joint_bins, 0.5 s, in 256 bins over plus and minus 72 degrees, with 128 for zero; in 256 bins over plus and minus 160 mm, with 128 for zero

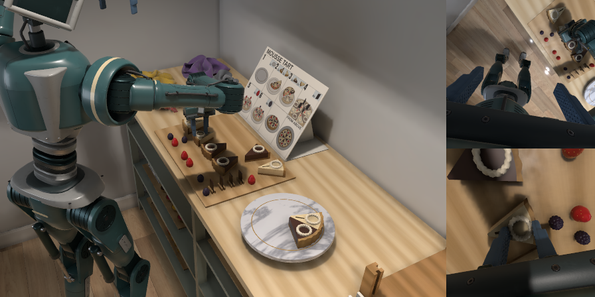R joints 73 48 -94 97 -103 76 4, 460 -236 51, -1 0 -100, -73 69 0, 35. L joints 150 5 -109 75 -30 98 -117, 352 -18 520, 0 0 -100, 0 -100 0, 110. Torso joints 487. Base. Camera -751 -914 928, 74 36 -57, 43 -90 0

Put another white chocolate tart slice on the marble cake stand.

131 131 130 132 130 132 127 79 128 128 128 128 128 128 128 255 128 128 128 128
